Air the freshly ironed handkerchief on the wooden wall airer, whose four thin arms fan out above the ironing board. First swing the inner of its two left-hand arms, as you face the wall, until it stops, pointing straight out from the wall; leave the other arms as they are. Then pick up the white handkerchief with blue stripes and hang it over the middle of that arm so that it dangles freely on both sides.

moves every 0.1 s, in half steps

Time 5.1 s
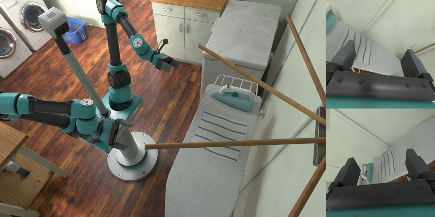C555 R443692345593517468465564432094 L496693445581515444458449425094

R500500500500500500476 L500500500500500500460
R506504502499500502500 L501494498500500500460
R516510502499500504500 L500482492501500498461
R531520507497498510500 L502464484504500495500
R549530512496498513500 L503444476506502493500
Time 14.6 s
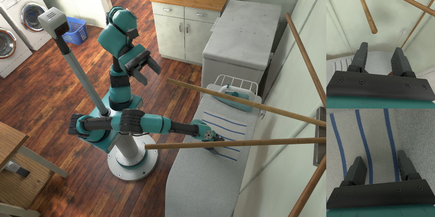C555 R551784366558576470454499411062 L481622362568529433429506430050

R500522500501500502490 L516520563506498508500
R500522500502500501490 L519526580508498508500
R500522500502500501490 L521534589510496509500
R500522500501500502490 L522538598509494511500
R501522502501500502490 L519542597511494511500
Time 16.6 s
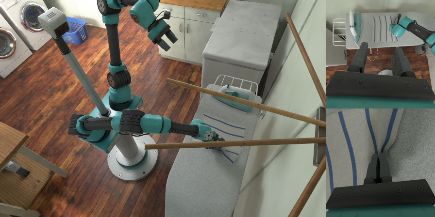C555 R551784366557576470454500411002 L495656444565565460442508419050

hold
R499514502
R501504502
R503486505
R504464509502500499500
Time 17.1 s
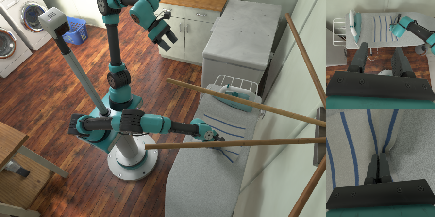C555 R552782367557577470454500411002 L495656444565565460442508419050

R506438516505500495500
R508426523508502494500
R510412530508502492500
R510408532511504491500
R508402531511504491500
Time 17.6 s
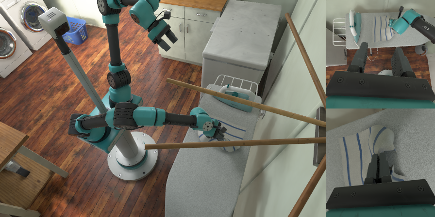C555 R554760374562574475452510413002 L495656444565565460442508419050

R504400530508502492500
R500396529508502492500
R497396526509502490500
R495396526509502490500
R494394523508502492500
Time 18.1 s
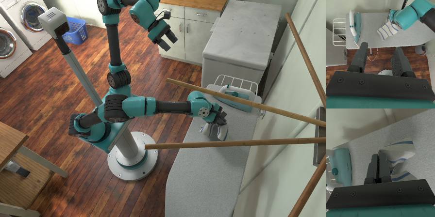C555 R554731381567571479451521415002 L495656444565565460442508419050

R493396525508502492500
R489396524509502490500
R488394521509502490500
R486392521509500490500
R485396517509500490500
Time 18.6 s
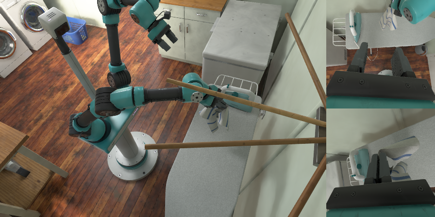C555 R550702388573566484453532418002 L495656444565565460442508419050

R483396516507502490500
R481394515507502490500
R480394513510500488500
R479394509510500488500
R479396507508500488500
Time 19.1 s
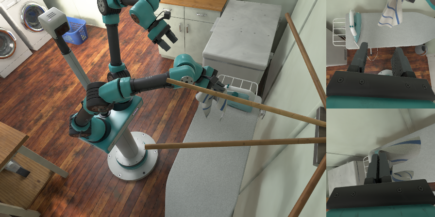C555 R545673391580559488456543421002 L495656444565565460442508419050

R476394504506500487500
R475396499506500487500
R474394497506500485500
R475394493507502483500
R475398487507502483500
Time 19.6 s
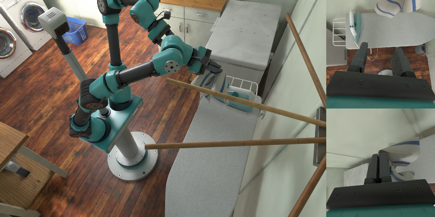C555 R538645391587548490462553424002 L495656444565565460442508419050

R473396478505502483500
R473398470503502480500
R475404462502502480500
R475406449502504478500
R476410444501506475500
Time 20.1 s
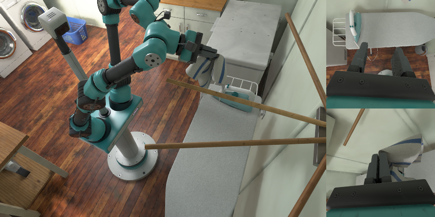C555 R532620382593534489470560426002 L495656444565565460442508419050

R480414432499510475500
R484424425497512474500
R488434416495512472500
R491442412495514474500
R495456415494514476500
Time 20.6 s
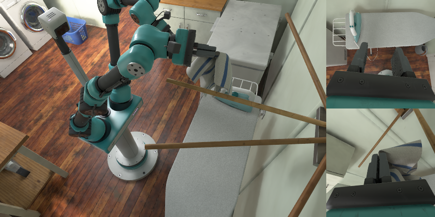C555 R527600360597510478477564427002 L495656444565565460442508419050

R499470431495512480500
R496478447496508486500
R502492469498504493500 L502502501
R500494484499502496500
hold
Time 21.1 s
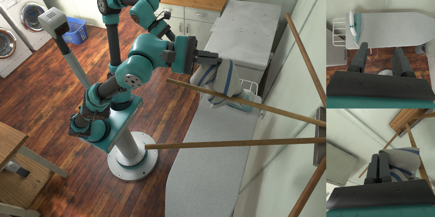C555 R526595348596498472480564426002 L495656444565565460442508419050

hold
hold
hold
hold
hold
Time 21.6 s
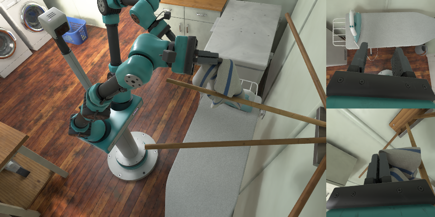C555 R526595348596498472480564426002 L495656444565565460442508419050

hold
hold
hold
hold
hold
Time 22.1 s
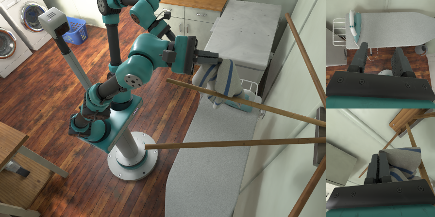C555 R526595348596498472480564426002 L495656444565565460442508419050

hold
hold
hold
hold
hold
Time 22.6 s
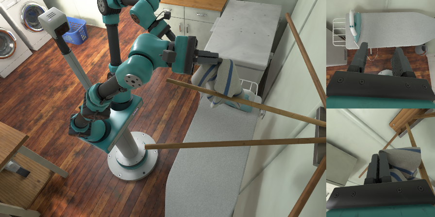C555 R526595348596498472480564426002 L495656444565565460442508419050

hold
hold
hold
hold
hold
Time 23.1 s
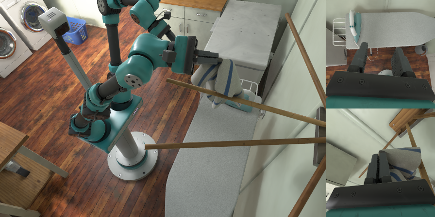C555 R526595348596498472480564426002 L495656444565565460442508419050

hold
hold
hold
hold
hold
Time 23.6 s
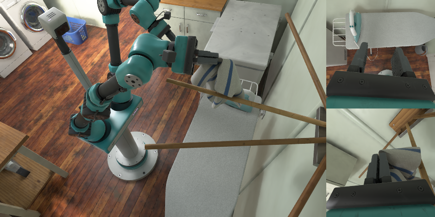C555 R526595348596498472480564426002 L495656444565565460442508419050

hold
hold
hold
hold
hold
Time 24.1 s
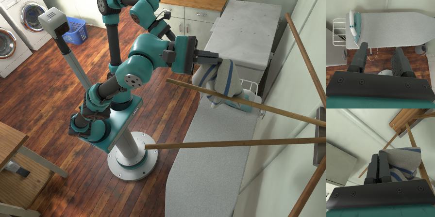C555 R526595348596498472480564426002 L495656444565565460442508419050

R499500498
R499500487499502498500
R501500475497506495500
R502502455498508491500
R501502436497510489500
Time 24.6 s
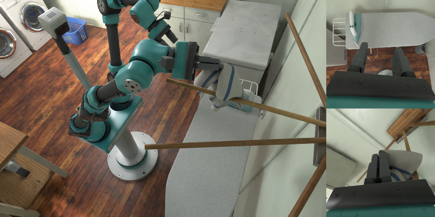C555 R526595341594493468479564426002 L495656444565565460442508419050

R503508422496512491500
R506516419494512492500
R508522421493512494500
R506526427494512498500
R508534440495510505500
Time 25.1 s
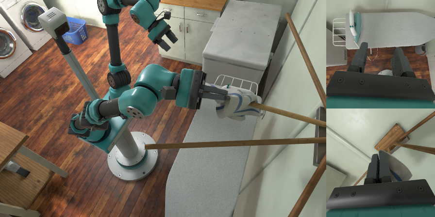C555 R528601320590487458474561425002 L495656444565565460442508419050

R508538448493510510500
R505542460491512518500
R502542469490514522500
R496534478490516522500
R494530486492514521500 L500500500
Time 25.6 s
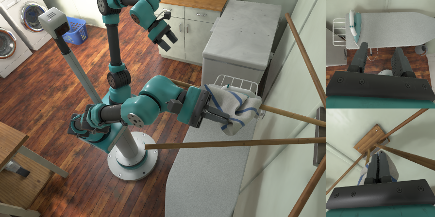C555 R528611311586498449457549424002 L495656444565565460442508419050

R490518491494512515500
R493510494497508510500
R499506498498504506500
hold
hold
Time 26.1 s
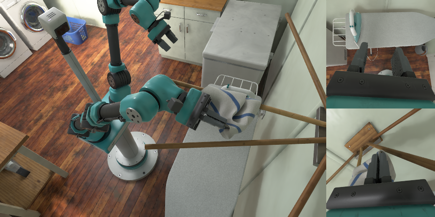C555 R527613310583503444448543426002 L495656444565565460442508419050

hold
hold
hold
hold
hold
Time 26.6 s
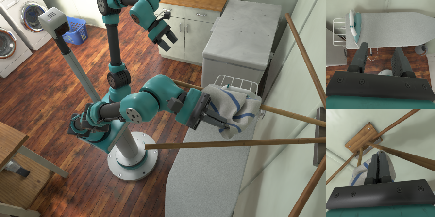C555 R527613310583503444448543426002 L495656444565565460442508419050

hold
hold
hold
hold
R500500500500500500532
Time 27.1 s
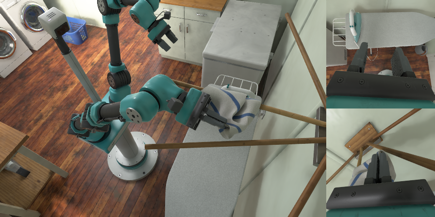C555 R527613310583503444448543426002 L495656444565565460442508419050

hold
hold
hold
hold
hold
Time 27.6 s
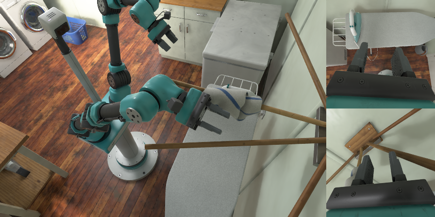C555 R527613310583503444448543426034 L495656444565565460442508419050

hold
hold
hold
hold
R496498501
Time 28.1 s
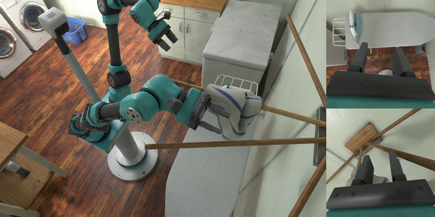C555 R527613310583503444448543426034 L495656444565565460442508419050

R485498502501500502500
R472496505504500507500
R455496506506500510500
R439496510507498512500
R420496513508498515500
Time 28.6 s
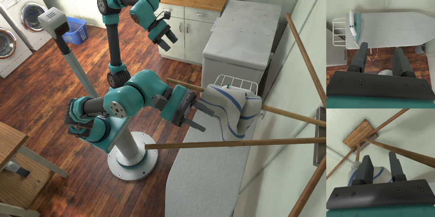C555 R517612311583510445446542427034 L495656444565565460442508419050

R413500515510500517500
R403502519508500517500
R400508522508498517500
R398512523510500515500
R399516526510500515500
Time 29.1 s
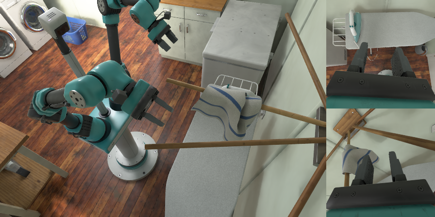C555 R489614318580528447440540431034 L495656444565565460442508419050

R397516527508500515500
R399518526508500515500
R414518524507500512500
R428516519506500510500
R448512515504500507500
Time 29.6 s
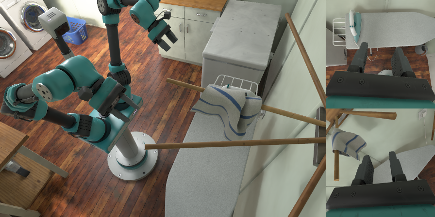C555 R466618324576539448436538433034 L495656444565565460442508419050

R466508509505500505500
R486504504
hold
hold
hold
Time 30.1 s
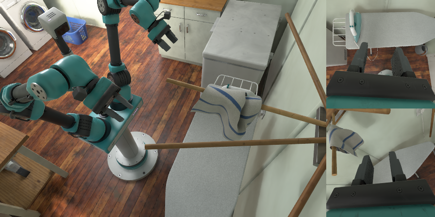C555 R462620326575542449435537434034 L495656444565565460442508419050

hold
hold
hold
hold
hold
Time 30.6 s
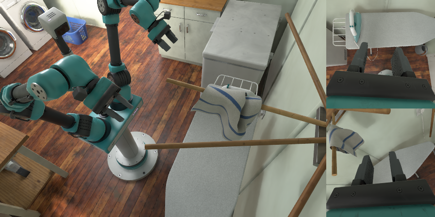C555 R462620326575542449435537434034 L495656444565565460442508419050

hold
hold
hold
hold
hold
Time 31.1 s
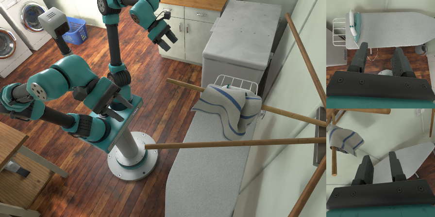C555 R462620326575542449435537434034 L495656444565565460442508419050

hold
hold
hold
hold
hold
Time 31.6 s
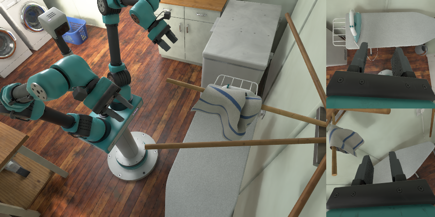C555 R462620326575542449435537434034 L495656444565565460442508419050

done
